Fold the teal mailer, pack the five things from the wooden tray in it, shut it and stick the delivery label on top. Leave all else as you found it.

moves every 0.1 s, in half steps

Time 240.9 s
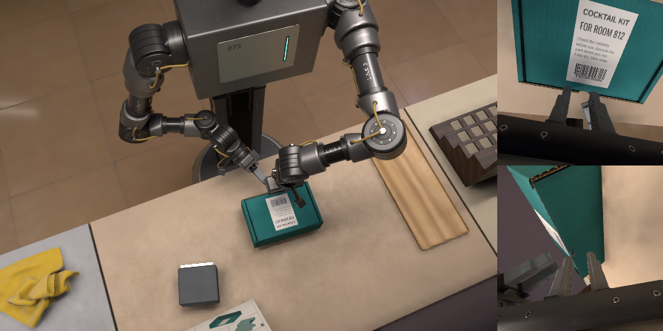C566 R519832374569543442486587547029e410805415 L531824366496600507404498472035e585727365

R425458486513500504500 L595476526487498509500
R424458482513500504513 L601480525485498508510
R423456480515502504500e422456459 L604480528485498508500e625480551
R420456481515500504513 L600480529485500508508e628482562
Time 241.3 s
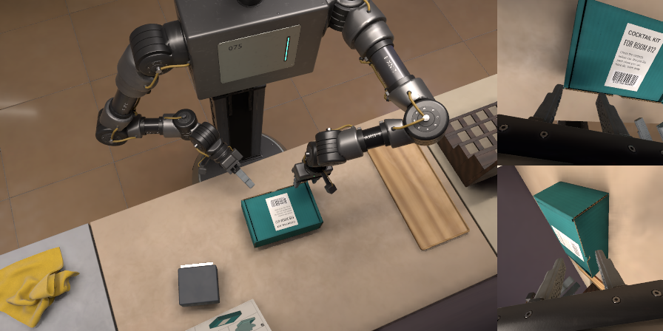C566 R504824370568551446484581556054e395797409 L551820372490599497405489471059e609723373

R420456481513500504500 L600480529485500510500e626488581
R425460484513500504500 L594482527485500508500
R453474488 L561488518490498505500
R481490494 L527496508
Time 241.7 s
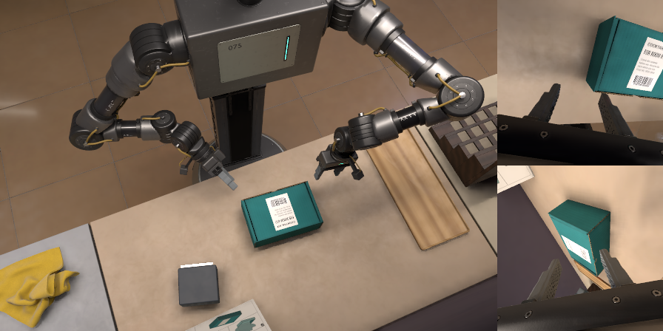C566 R492817368566556450482577562060e381785400 L567816376485598488406482472060e631721389

hold
hold
hold
hold
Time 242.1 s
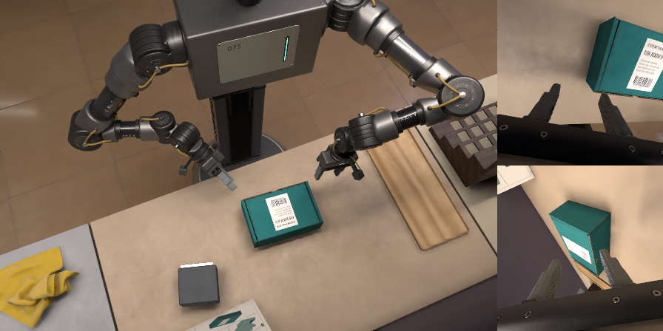C566 R491817367567556450482577562060e380785399 L566817376485598488406482472060e632721389

hold
L502500501
R502500501 L502500501
hold
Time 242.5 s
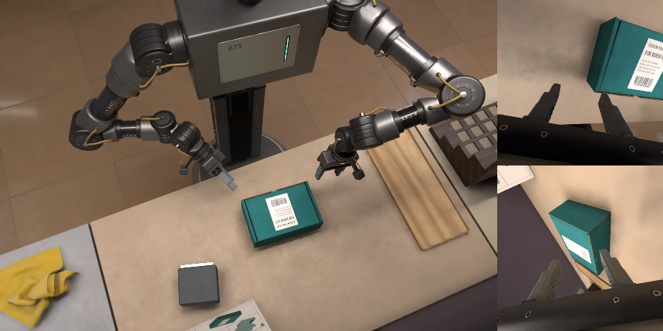C566 R492817367566556450482577562060e380785399 L567817376485598488406482472060e632721389

hold
hold
hold
hold
hold
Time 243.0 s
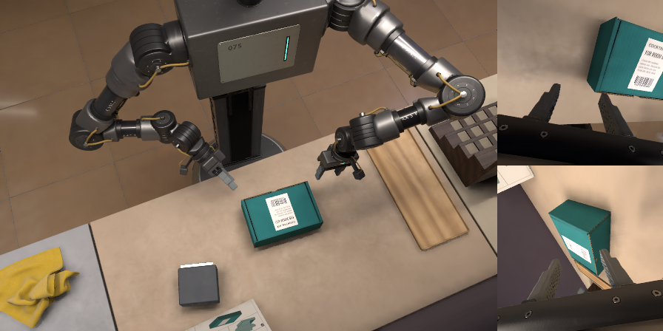C566 R492817368566556450482577562060e381785399 L567817376485598488406482472060e632721390

hold
hold
hold
hold
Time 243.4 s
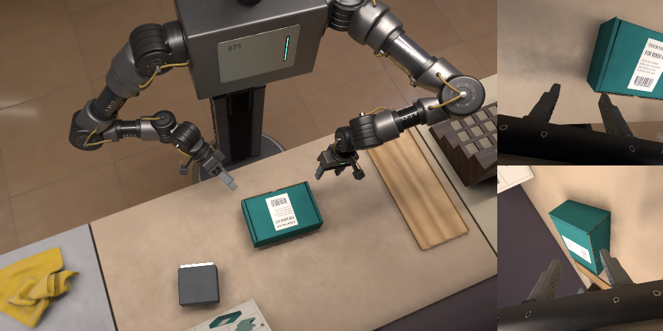C566 R492817367566556450482577562060e381785399 L567817376485598488406482472060e632721389

hold
hold
hold
hold
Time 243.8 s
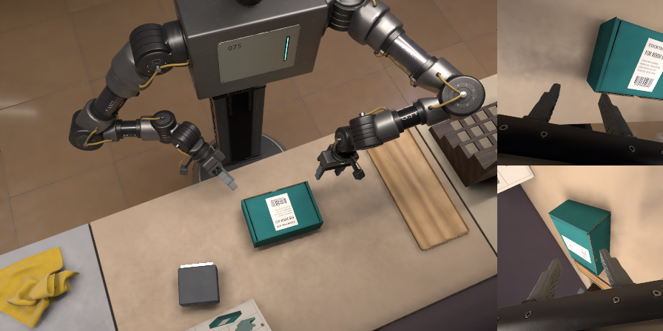C566 R492817368566556450482577562060e381785399 L567817376485598488406482472060e632721389

done
